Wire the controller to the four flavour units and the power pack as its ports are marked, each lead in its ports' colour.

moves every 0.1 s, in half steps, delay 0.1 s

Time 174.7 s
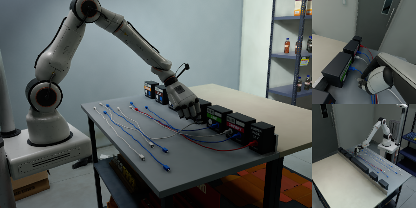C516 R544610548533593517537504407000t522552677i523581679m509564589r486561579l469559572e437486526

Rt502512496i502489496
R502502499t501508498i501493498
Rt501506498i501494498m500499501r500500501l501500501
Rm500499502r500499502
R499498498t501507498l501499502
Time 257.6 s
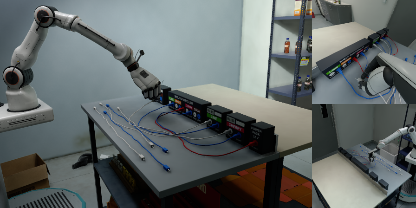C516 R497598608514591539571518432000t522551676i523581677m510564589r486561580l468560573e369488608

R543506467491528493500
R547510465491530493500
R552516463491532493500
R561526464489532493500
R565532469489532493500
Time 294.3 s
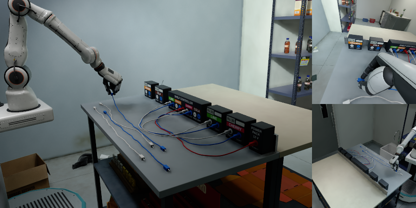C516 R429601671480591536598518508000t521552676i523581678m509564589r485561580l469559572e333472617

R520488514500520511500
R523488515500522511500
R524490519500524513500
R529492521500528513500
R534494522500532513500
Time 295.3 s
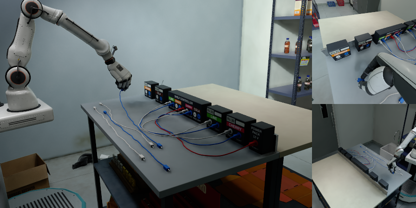C516 R445598682487587547584535459000t521552676i523581678m509564589r485561580l469559572e344476625

R525502521498530494500
R523502521497528493500
R523504521494528489500
R524506523491530488500
R527508526489532489500
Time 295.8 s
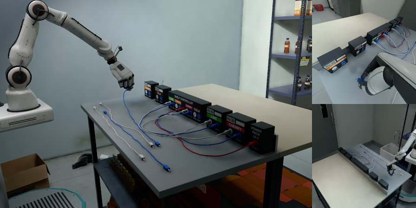C516 R454600688506590544572526436000t521552676i523581678m509564589r485561580l469559572e348479632

R530510529489534487500
R530514529486534486500
R531516531485532489500
R533522530486532490500
R536528529488532492500
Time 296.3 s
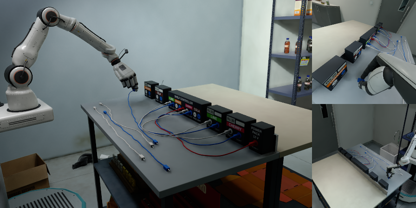C516 R464604695527593527551510415000t521552676i523581678m509564589r485561580l469559572e358489647

R535530525492526495500
R531530520495520498500
R523526515499510498500
R515520507
R507508502
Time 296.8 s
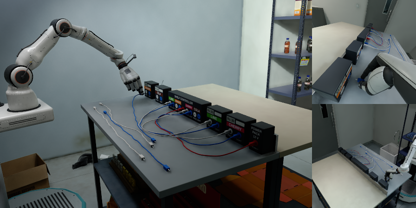C516 R472611700533593518538504407000t521552676i523581678m509564589r485561580l469559572e367502657

Rt502509497i501492497
Rt502506499i501495499
R499498498m500500501r500500501l501500501
Rm500499502
Rm500499503r500499502l501499502
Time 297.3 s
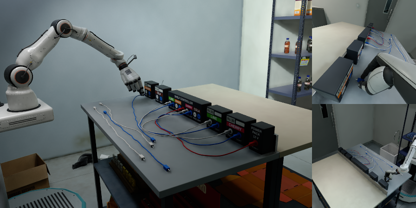C516 R472612701533593518538505408000t522552677i523582679m509564590r485561581l469559573e367502657

R499498496500502500500
hold
hold
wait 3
R509496501
R517496504
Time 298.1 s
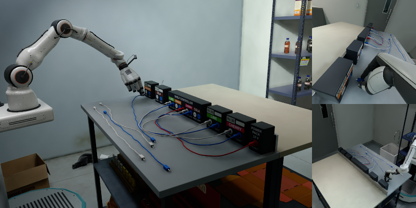C516 R472612700533593518537504407000t522552677i523582679m509563592r486560582l469558574e367503657

R521496505
R519498506500498500500
R517496504
R510498503
R507498502
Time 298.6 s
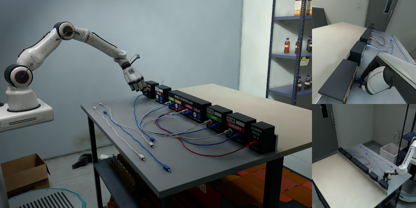C516 R478611702533593518538504408000t522552677i523582679m509563592r486560582l469558574e370506658

R507496502
R504496500
R503498501
Rt502507498i501492497
Rt502508498i501491497m500501499r500501499l501501499
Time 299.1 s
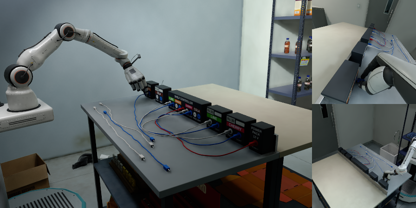C516 R479611703533593518538504408000t521552677i523582679m509563592r486560582l469558574e371507659

R502498499t502510497i501490496m500501498r500501498l500501499
Rt503511496i502489496l500501498
Rt503514495i502486495
R502500499t504518494i503482494m500500499
R503500501r500501499
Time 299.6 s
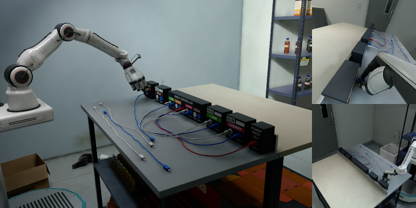C516 R479611703533593518538504408000t521552676i523581678m509564590r486560580l469559573e371507659

R503500503t504518494i503482494m500500499
R506500504
R507502506
R509502507
R507504508
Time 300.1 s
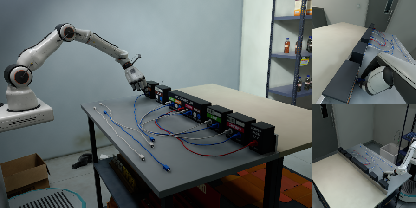C516 R479611703533593518537504407000t519553676i522582678m509564590r486561580l469559572e371508659

R508504510
R510502509t504517494i503481493
R511498507
hold
R511502507
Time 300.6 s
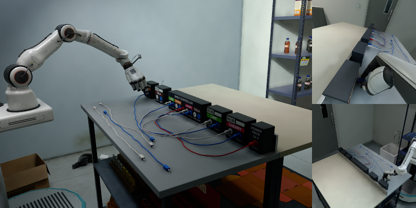C516 R480611703533593517537504407000t518555675i522583678m510564590r486561580l469559572e372509660

R510506509
R509506512
R509504512
R510500509501498497500
hold
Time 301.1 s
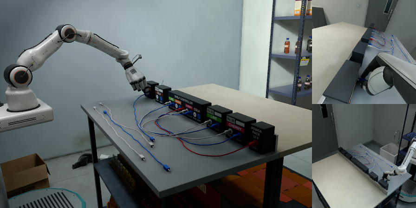C516 R480612703533593517537504407000t517556675i522584679m510564590r486561580l469559572e372509660

hold
hold
R508504510
R507506512
R509502512
R512498508
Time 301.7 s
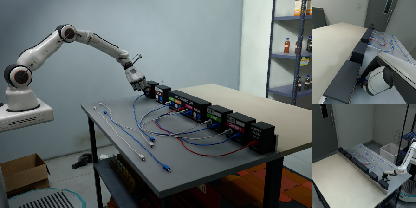C516 R480612703533593517537504407000t517557674i522584679m510564590r486561580l469559572e372509660

R511500507
R509506507
R508508510
R509508512
R509504512
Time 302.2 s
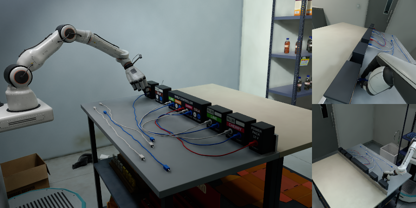C516 R481611703533593517537504407000t516557674i522585679m510564590r486561580l469559572e372509660

R508502510
hold
R508502510
hold
hold
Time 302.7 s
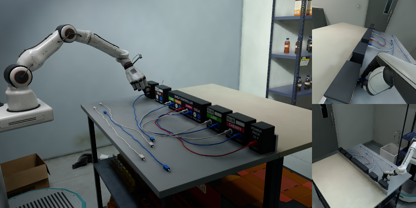C516 R481611703533593517537504407000t516557674i522585679m510564590r486561580l469559572e372509660

R507506512
R507508512
R509504512
R512500508
hold
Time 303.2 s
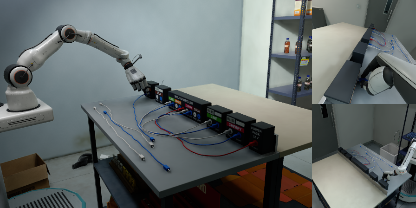C516 R481611703533593517537504407000t516558674i522585679m510564590r486561580l469559572e372510660

R510504509
R509508512
R507510514
R509506512
R511500511
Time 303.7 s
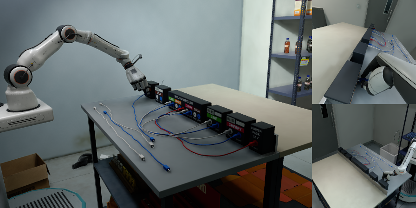C516 R481612703533593517537504407000t515558674i522586679m510564590r486561580l469559572e372510660

hold
hold
hold
hold
R501500504t506509498i503482495
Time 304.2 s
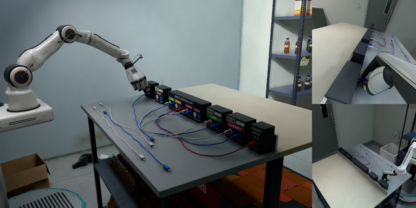C516 R481611704533593517537504407000t515558674i522585679m510564590r486561580l469559572e372510660

R499498498t502503499i501494498
R499500498t499500500i500501500
R499500498t499500500i500502500
R492500496t500499500i500502500
R487500494
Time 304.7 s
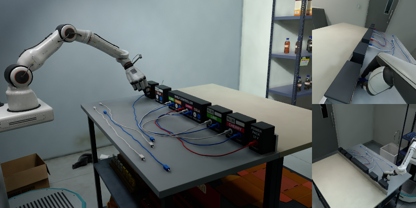C516 R481611703533593518538504407000t514556674i522588679m510564589r486561580l469559572e371508659

R482500492t500499499
R479500491
R480500492
R485502493
R487514494
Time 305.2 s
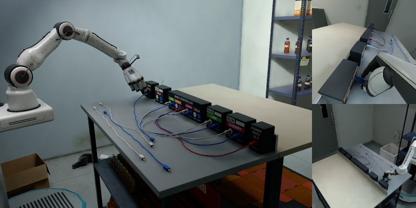C516 R476612702534592518538504408000t515555673i522588679m510564589r486561580l469559572e369505658

R492520495t502498501i500499499m500498504r500498503l501498503
R494516496t504495502i500498499m500497506r500496505l500499505
Rt505494502m499499511r500497509l501497508
Rt504495502i500498500m499500509r500500506
Rr500500504l500500504
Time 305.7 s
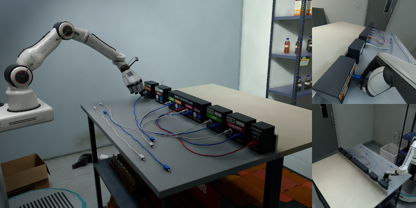C516 R475615701534593518538504408003t519550675i522587678m509561598r486557587l469557579e369505659

Rt501500501i500497500m500500506r500499506l501499505
Rt501504501i500494500
Rt501504500l501499503
Rt501505500i501494500
Rt500505500i501494500
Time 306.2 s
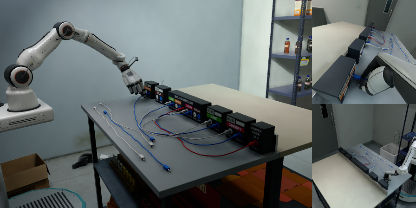C516 R475615701533593518538504408000t521552677i522581679m509562605r486557594l470555585e369505659

Ri501493500
Rt500504500i501493499
Rt500504499
R500498500t501510497i502488496m500500497r500501497l500501497
Rt501515495i502484494m500499495r500500496l501501496
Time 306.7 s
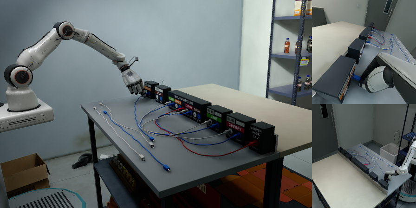C516 R475615701533593518538504408000t521555677i523577679m509562605r486557594l470555585e369505659

Rt502516495i503482494r500500496
Rt502518494i504481493m500500495r500500496l501501496
Rt502519493i504479492m500500495r500500496
Rt502520493i503478492r500501496l501501497
Rm500500496r500501496l500501497
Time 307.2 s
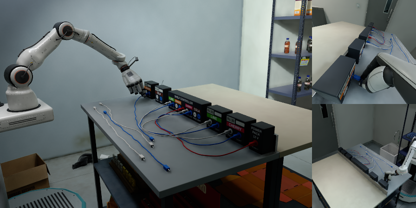C516 R475615701533593518538504407000t522556677i525576679m509561597r486557587l470557579e369505659

Rm500500496r500501496l500501497
hold
R502494499t503521493m500501496r499501496l500501497
R502492499
R504488500
